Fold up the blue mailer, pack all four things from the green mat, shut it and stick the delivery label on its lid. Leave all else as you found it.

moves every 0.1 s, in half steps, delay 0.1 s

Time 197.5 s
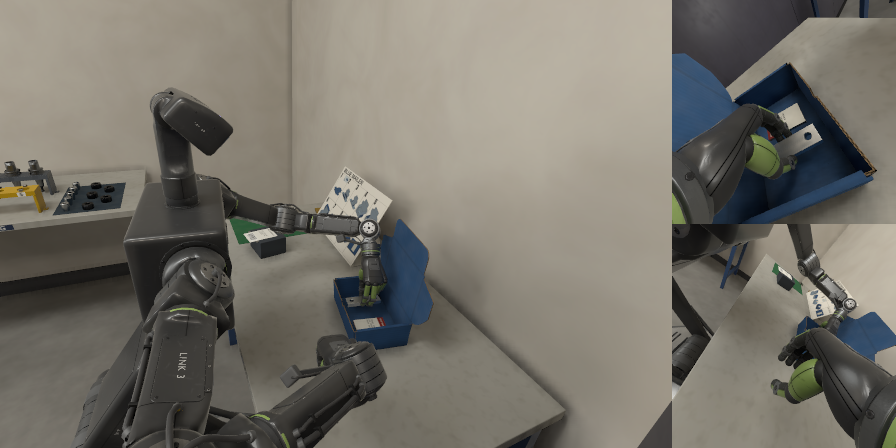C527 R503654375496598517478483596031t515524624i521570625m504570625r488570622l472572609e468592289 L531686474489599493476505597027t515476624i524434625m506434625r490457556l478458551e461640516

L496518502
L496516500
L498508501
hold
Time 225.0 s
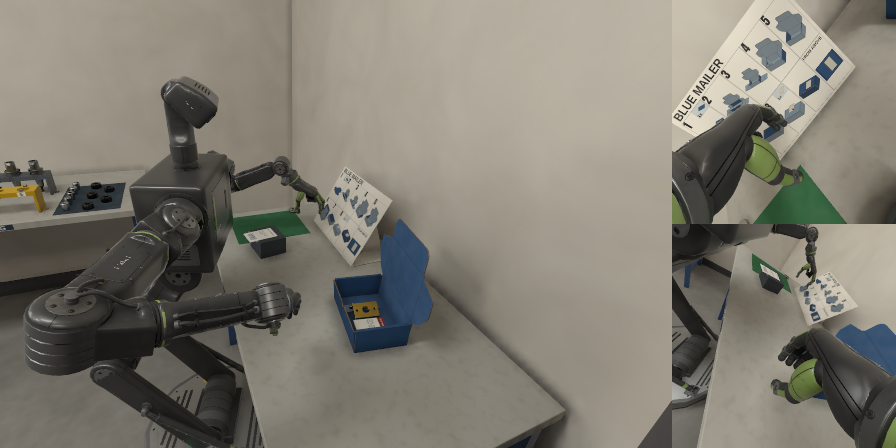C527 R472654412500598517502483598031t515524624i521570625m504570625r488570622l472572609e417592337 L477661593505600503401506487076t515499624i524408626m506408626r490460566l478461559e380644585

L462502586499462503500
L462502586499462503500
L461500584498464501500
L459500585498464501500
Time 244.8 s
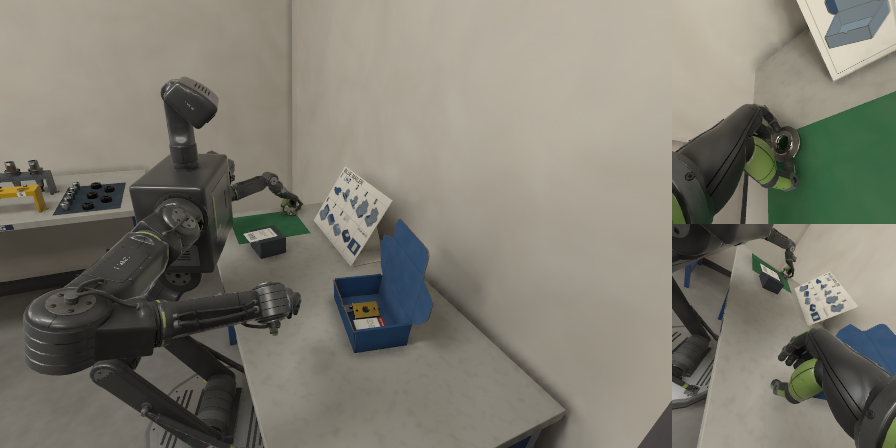C527 R472654412500598517502483598031t515524624i521570625m504570625r488570622l472572609e417592337 L453694648502600501421502439030t516484607i516423607m506455562r490457556l478458551e380650580

L503488501
L506492504t500499500m500501505r500502504l500501504
L506498504m500501506l500501503
L504502503i500499501m500499507r500502507l501502506
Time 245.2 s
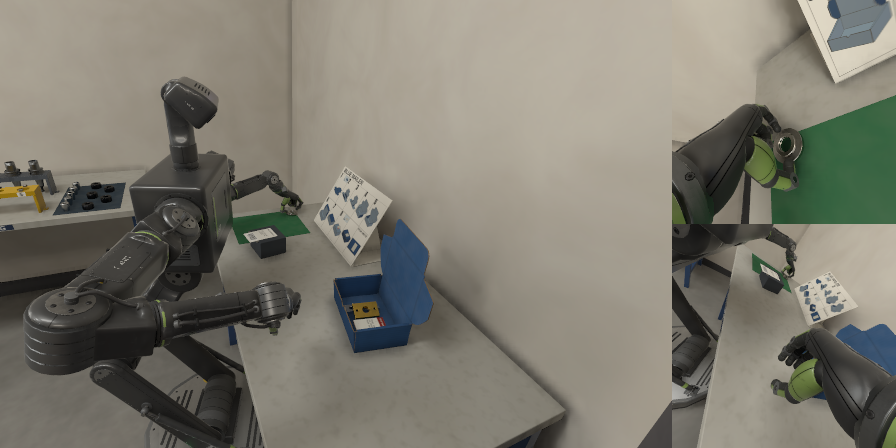C527 R472654412500598517502483598031t515524624i521570625m504570625r488570622l472572609e417592337 L454693649502600501421502439029t516484607i516423607m506456566r490458559l478459553e381649581

L500504500m500500506r500500504l500501503
L500506500m500500505r500500504l500500503
Lm500501504r500500502l500500502
L502502499r500500502
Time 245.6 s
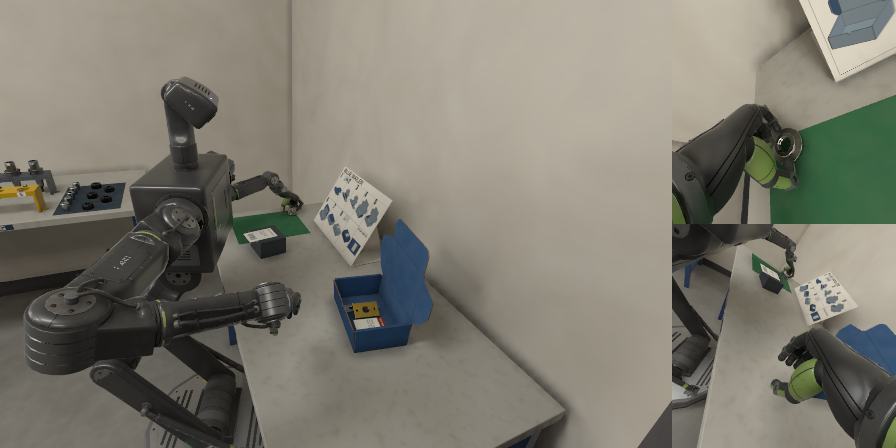C527 R472654412500598517502483598031t515524624i521570625m504570625r488570622l472572609e417592337 L454694649502600501421502439029t516483607i516422608m506456573r490459564l478460557e381650581

Lt500501500
Lr500501501l501500501
Lt500501500r500501501
Lt500495500i500505500
L499500498t501495500
Li500505500
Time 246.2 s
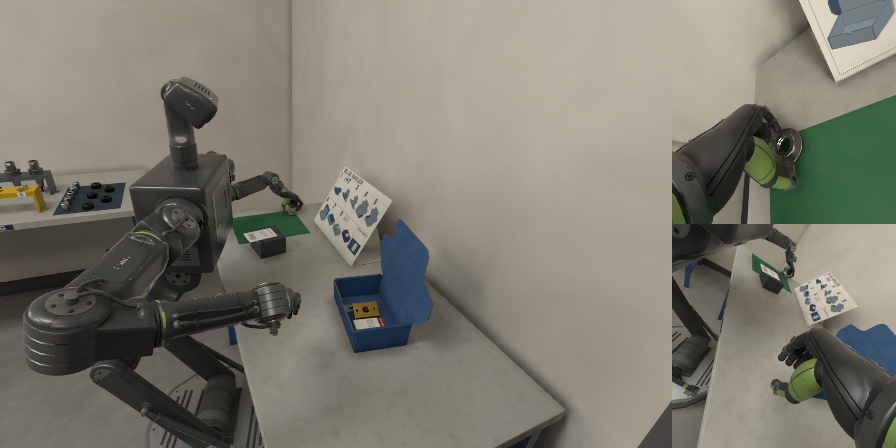C527 R472654412500598517502483598031t515524624i521570625m504570625r488570622l472572609e417592337 L454694649502600501421502439024t516480607i516426608m506457574r490460566l479460559e381650581

L502498499t501497500i501505500
L502498499i500505500
Li501505500
Lt499501499i500501499
Lt500498499i501503499m500500498r500500498l500500499
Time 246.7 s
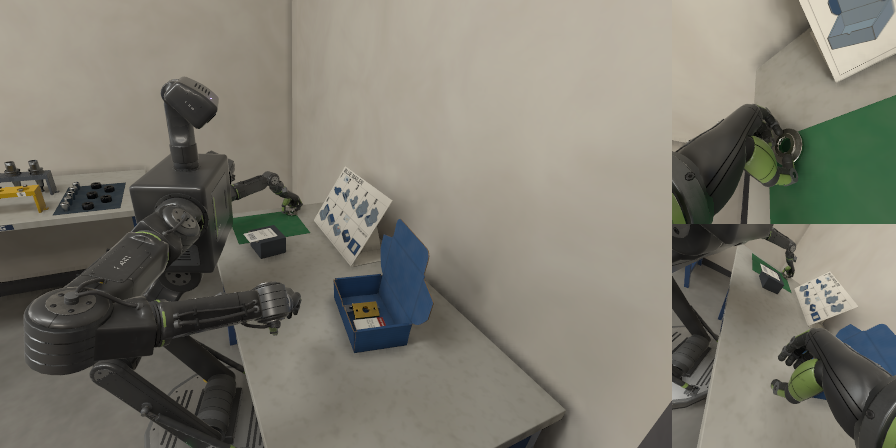C527 R472654412500598517502483598031t515524624i521570625m504570625r488570622l472572609e417592337 L454694649502600501421502439020t517479607i517430608m506457574r490460566l479460559e381650581

Lm500500497r500500497l500500498
Lt501495499i501504499m500500497
Li500505499m500500497r500499497l500500498
Lm500500497l500500498
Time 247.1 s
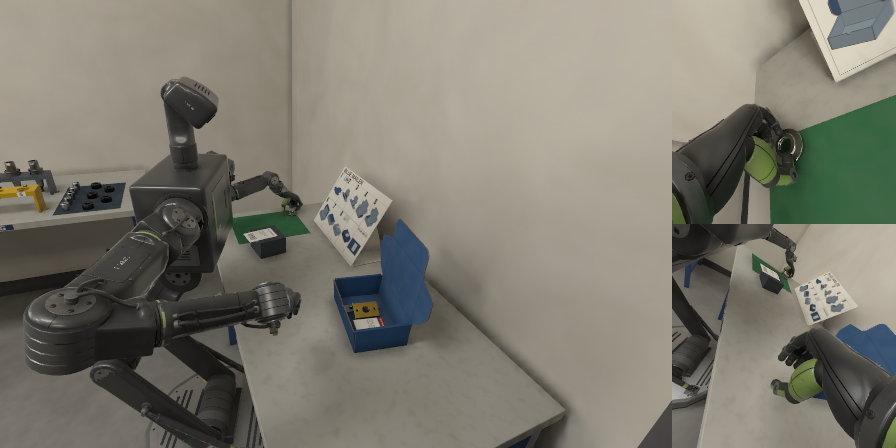C527 R472654412500598517502483598031t515524624i521570625m504570625r488570622l472572609e417592337 L454694649502600501421502439019t517478606i517430608m506456571r490460563l479460557e381650581

hold
L500498500
L500492500
L502486499
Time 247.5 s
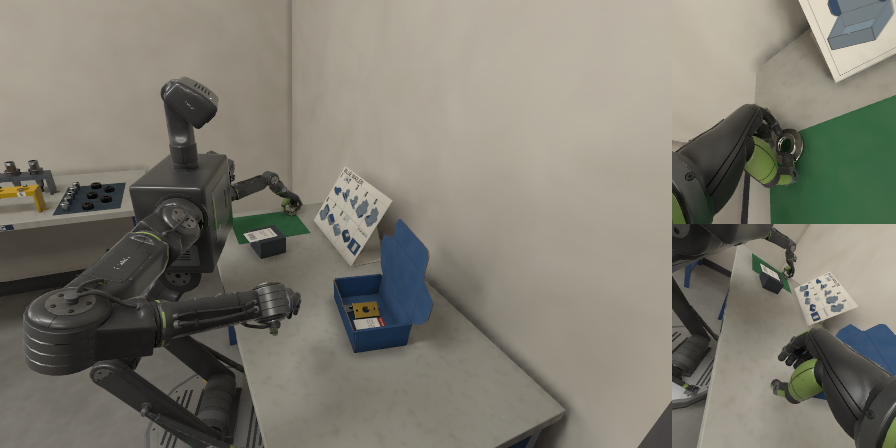C527 R472654412500598517502483598031t515524624i521570625m504570625r488570622l472572609e417592337 L454693649502600501421502439019t517478607i517431608m506456568r490459561l478460555e381650581

L502484499
L502474499t500495498i501506497m500500498r500499498l500499499
L502454499t500494498i502508497m500499498l500499498
L502440499
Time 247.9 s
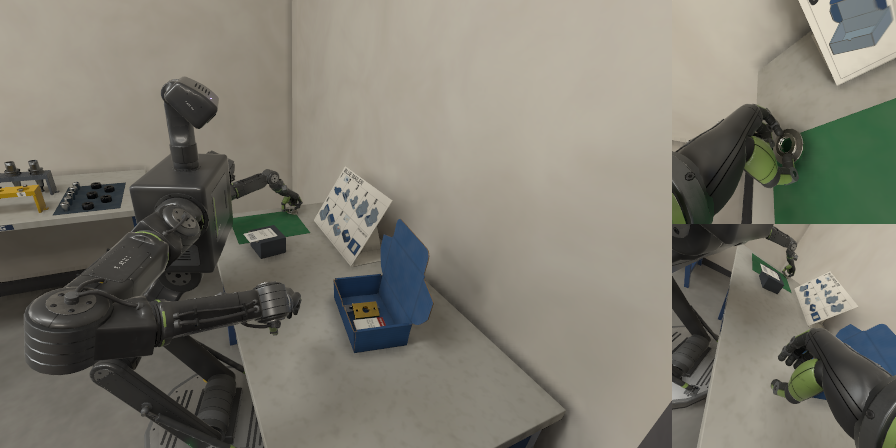C527 R472654412500598517502483598031t515524624i521570625m504570625r488570622l472572609e417592337 L454689649502600501421502439019t517478607i517430608m506456567r490458560l478460555e380648582

L502440499t500493498i502509497m500499498r500499498l501499498
L502454499
L500476500t500492497i501510496m500500497r500499498l500499498
L500494500
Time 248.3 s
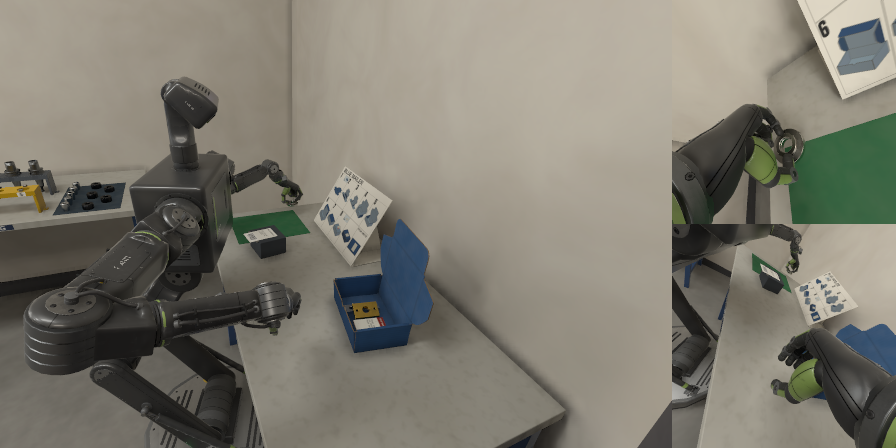C527 R472654412500598517502483598031t515524624i521570625m504570625r488570622l472572609e417592337 L454678649502600501421502439019t517478607i518431608m506455565r490457558l479459553e380645584

hold
hold
L505472471
L511446441
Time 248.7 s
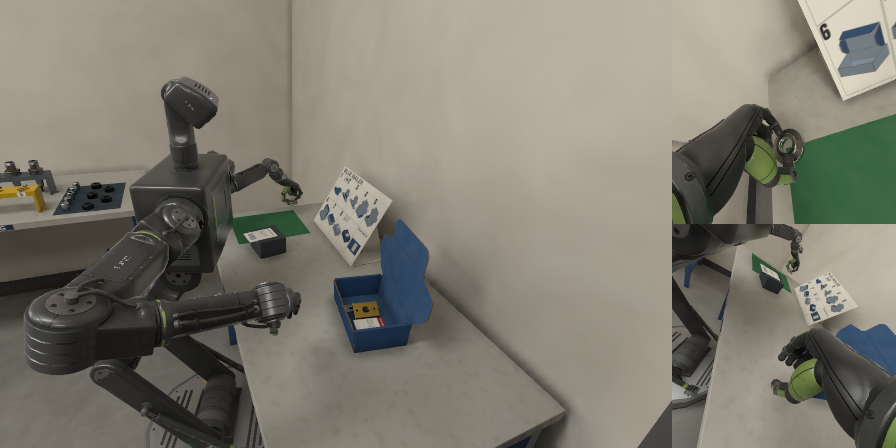C527 R472654412500598517502483598031t515524624i521570625m504570625r488570622l472572609e417592337 L454678648501600501421502439019t517478607i517431608m506455563r490457557l478458551e379645584

L516440425r499500499
L519446421500502500500
L524458419498510501500
L531472418498520501500e494494501
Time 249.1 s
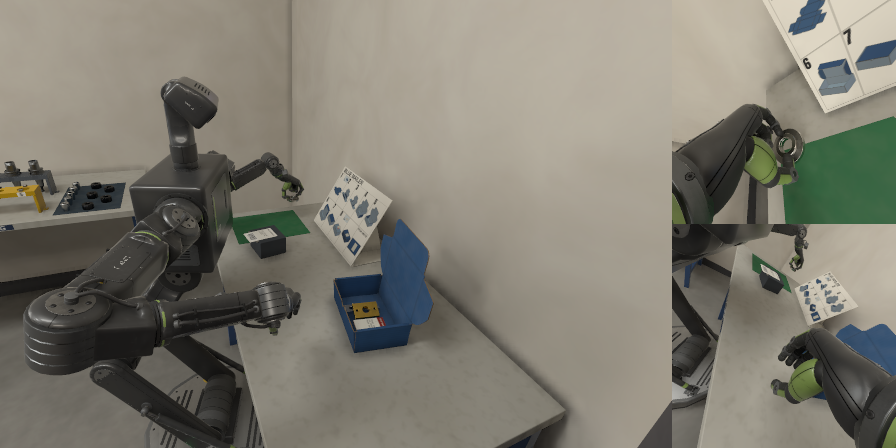C527 R472654412500598517502483598031t515524624i521570625m504570625r488570622l472572609e417592337 L457666633502600502420503440019t517478607i517431608m506455563r490457556l478458551e376646582

L536484420498528501500
L537492421498532501500
L539496421498532501500
L541496420499532498500
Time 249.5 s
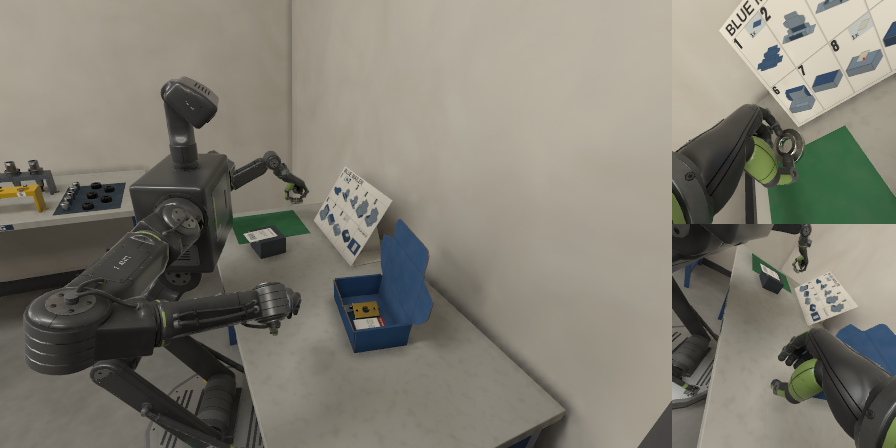C527 R472654412500598517502483598031t515524624i521570625m504570625r488570622l472572609e417592337 L464663615501600501410502457019t517478607i517431608m506455563r489457556l478458551e377645582

L541496421499532498500
L541498421498532501500
L540498422498532501500
L540498422499532498500
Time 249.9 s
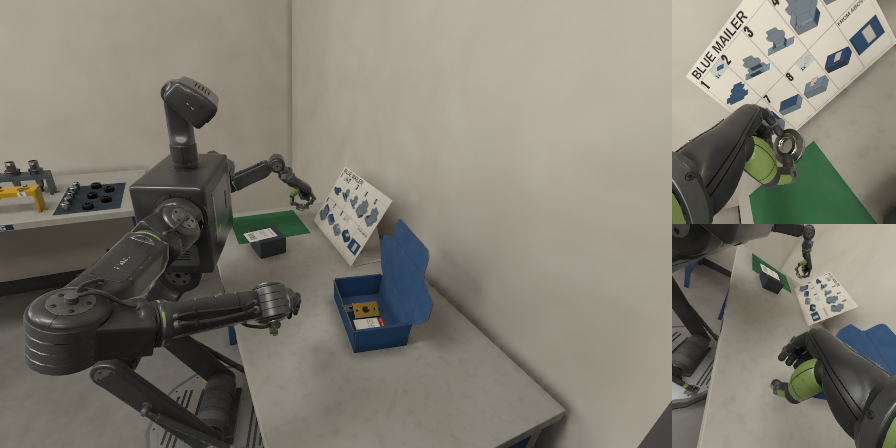C527 R472654412500598517502483598031t515524624i521570625m504570625r488570622l472572609e417592337 L473663598501600501402501480019t517478607i517431608m506455563r489457556l478458551e380644585

L540498422499532498500
L540496422498532501500
L540496422498532501500e535476530
L540496422499532498500
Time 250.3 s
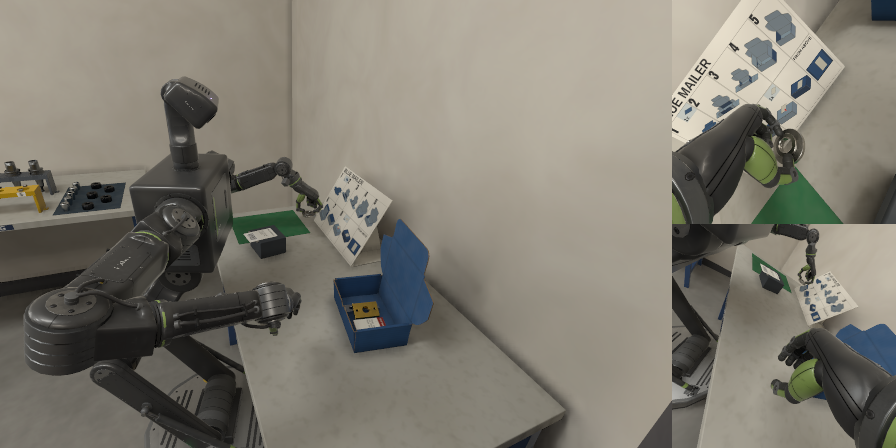C527 R472654412500598517502483598031t515524624i521570625m504570625r488570622l472572609e417592337 L481663581501600500400501504019t517478607i517431608m506455563r489457556l478458551e387640590

L540498422499532498500
L540498422499532498500
L540498422497532499500
L540496422497532499500
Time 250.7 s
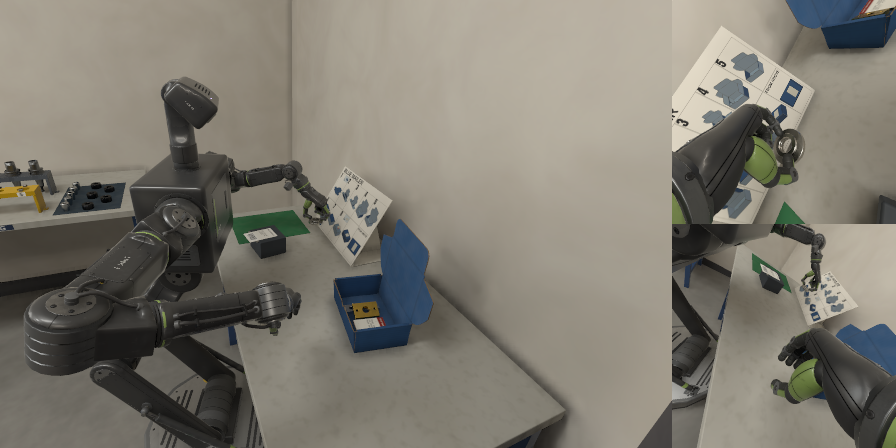C527 R472654412500598517502483598031t515524624i521570625m504570625r488570622l472572609e417592337 L489663564501600500404501528019t517478607i517431608m506455563r489457556l478458551e399634596

L541496421499532498500e574498506
L541496421499532498500e581526487
L541496421497532499500
L541496421497532499500
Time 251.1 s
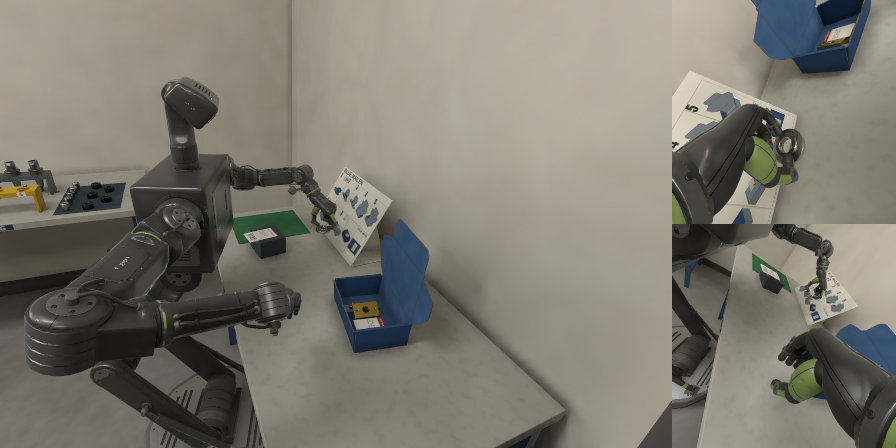C527 R473654412500599517502483598031t515524624i521570625m504570625r488570622l472572609e417592337 L498662548501600500413501550019t517478607i517431608m506455563r489457556l478458551e416637594

L539498421499532498500
L539498421500530500500
L537496421500530500500
L538496423499532498500
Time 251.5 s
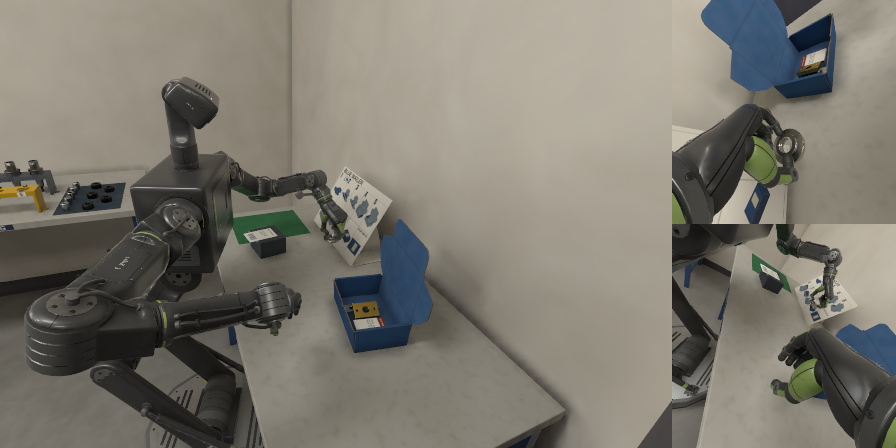C527 R473654412500599517502483598031t515524624i521570625m504570625r488570622l472572609e417592337 L506662530501600499427501569019t517478607i517431608m506455563r489457556l478458551e434644585

L538496423499532498500
L537496421498532501500
L534496421498532501500
L532498421499532498500
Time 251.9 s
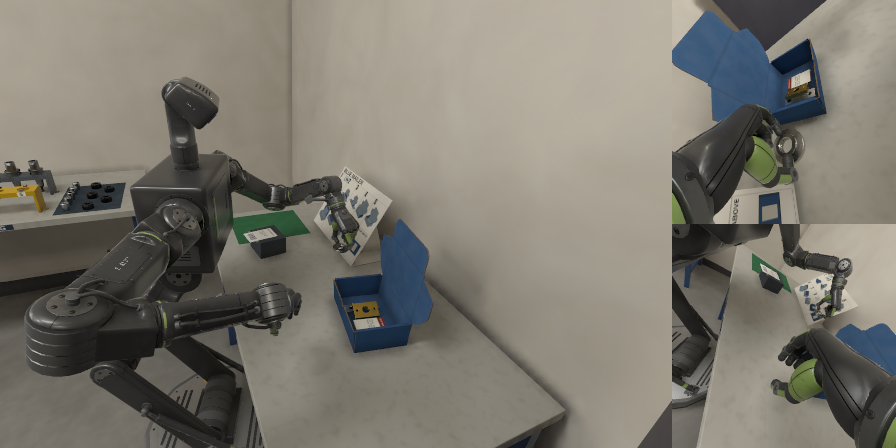C527 R473654412500598517502483598031t515524624i521570625m504570625r488570622l472572609e417592337 L515662513500600499446501584019t517478607i517431608m506455563r489457556l478458551e450645573

L530498421499530498500
L530496421499530498500
L529496419499528498500
L531496418500522500500
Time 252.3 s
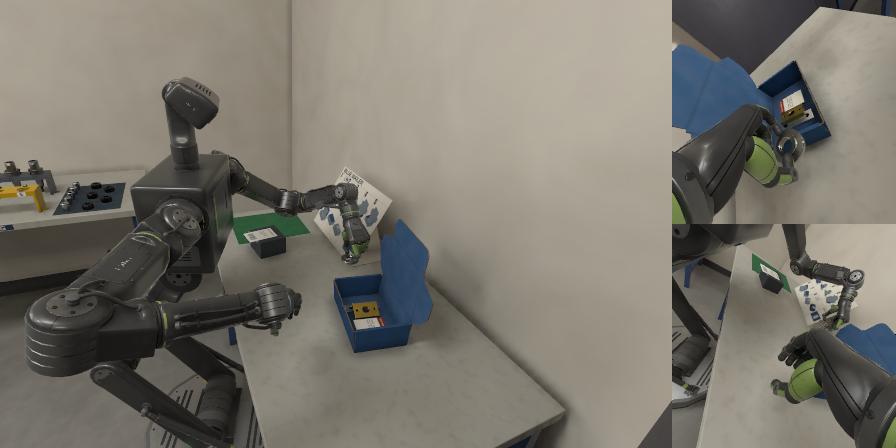C527 R473654412500598517502483598031t515524624i521570625m504570625r488570622l472572609e417592337 L522662496501600499467501594019t517478607i517431608m506455563r489457556l478458551e463644559

L530498416500512500500
L530498416499504498500
L532496415
L532496415
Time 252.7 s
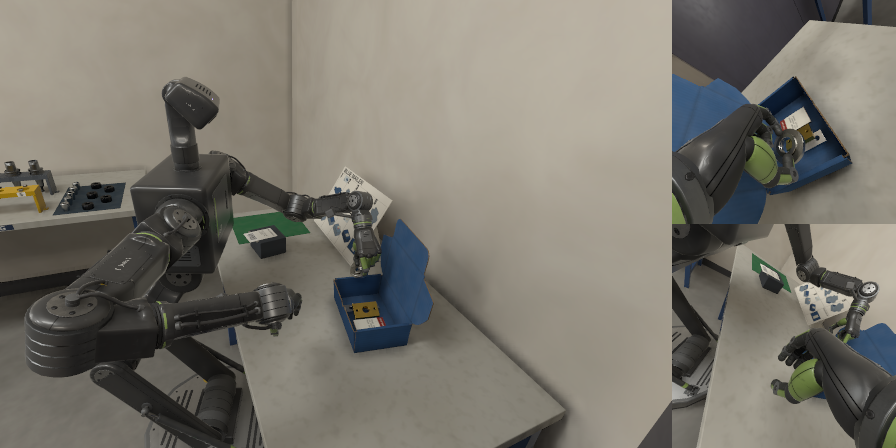C527 R473654412500598517502483598031t515524624i521570625m504570625r488570622l472572609e417592337 L529662477500600499475501597019t517478607i517431608m506455563r489457556l478458551e472640544

L532500415
L529508419
L523532433
L515552454
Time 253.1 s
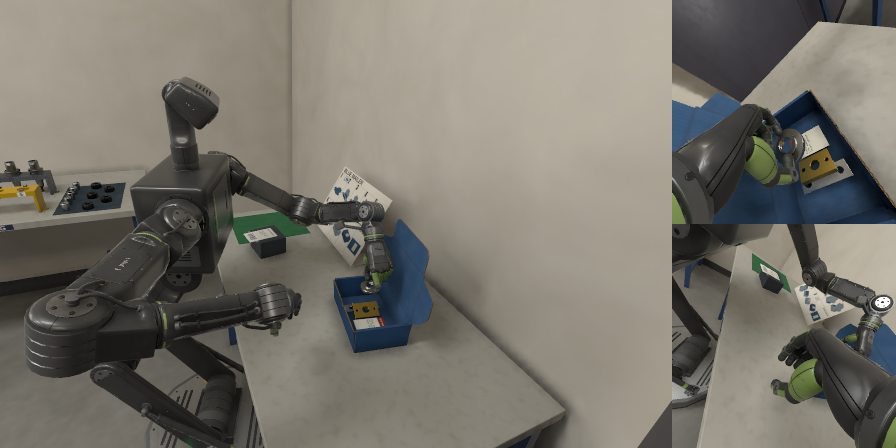C527 R473654411500598517502483598031t515524624i521570625m504570625r488570622l472572609e417592337 L536665457500600499475501597019t517478607i517431608m506455563r489457556l478458551e477636528

L507540479
hold
hold
hold
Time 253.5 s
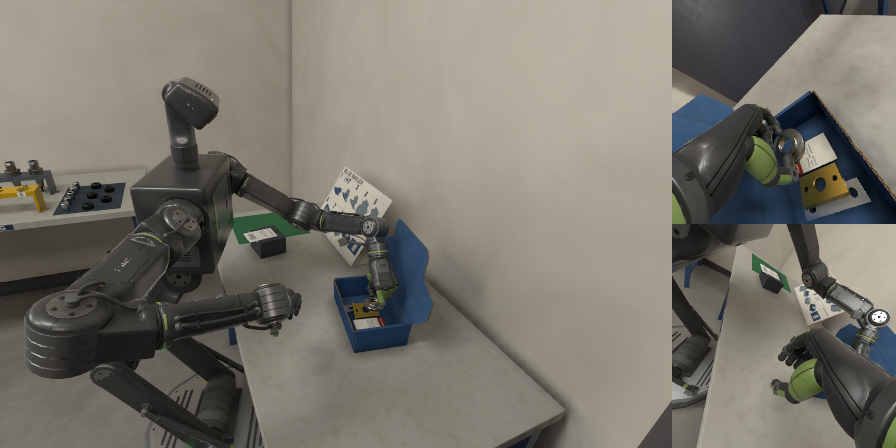C527 R473654412500598517502483598031t515524624i521570625m504570625r488570622l472572609e417592337 L537670454500600499475501597019t517478607i517431608m506455563r489457556l478458551e476637525

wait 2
L496498502
hold
L497496504
L497496504
